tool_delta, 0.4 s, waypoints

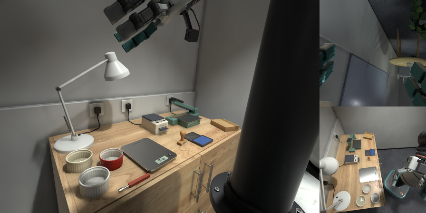R -85 -54 308, -77 61 -17, 18 -5 -98, 120. Camera 385, 2 25 97, 100 -7 0

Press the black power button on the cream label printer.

R511487493500500500471
